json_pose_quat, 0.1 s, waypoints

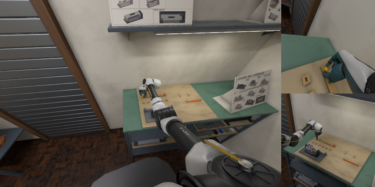R 671 -241 34, 4 2 -100, 87 50 4, 8, tips 16 30 124, 15 63 126, 6 44 74, -10 41 66, -22 39 59. Base. Camera 77 -29 665, 69 -22 -69, -31 -95 0
{"arm": {"position": [0.671, -0.241, 0.034], "rotation": [0.012, 0.501, 0.865, 0.017], "gripper": 0.008, "thumb": [0.016, 0.030, 0.124], "index": [0.015, 0.063, 0.126], "middle": [0.006, 0.044, 0.074], "ring": [-0.010, 0.041, 0.066], "little": [-0.022, 0.039, 0.059]}, "base": [0.000, 0.000, 0.000]}

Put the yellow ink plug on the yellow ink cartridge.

{"arm": {"position": [0.671, -0.240, 0.034], "rotation": [0.009, 0.501, 0.865, 0.015], "gripper": 0.006, "thumb": [0.014, 0.033, 0.123], "index": [0.015, 0.060, 0.125], "ring": [-0.010, 0.040, 0.065], "little": [-0.021, 0.039, 0.060]}}
